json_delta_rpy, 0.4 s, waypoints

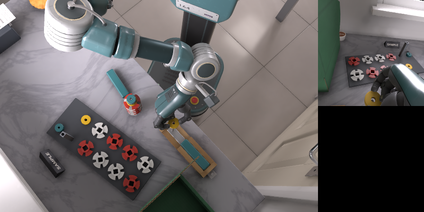R 442 88 128, 30 30 -90, 67 -74 -3, 15, tips 17 26 106, 18 67 108, 6 44 66, -10 41 59, -21 41 53. Camera 609 119 981, -23 -11 -97, -40 92 -1

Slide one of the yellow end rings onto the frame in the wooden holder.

{"arm": {"position": {"x": 0.1, "y": 0.2, "z": -9.4}, "grip": 0.12, "thumb": {"thumb_x": -0.5, "thumb_y": 1.7, "thumb_z": -0.9}, "index": {"index_x": 0.6, "index_y": -4.0, "index_z": -1.3}, "middle": {"middle_x": 0.0, "middle_y": -0.1, "middle_z": -0.1}, "ring": {"ring_x": -0.2, "ring_y": 0.3, "ring_z": -0.5}, "little": {"little_x": 0.5, "little_y": 0.1, "little_z": 0.0}}}
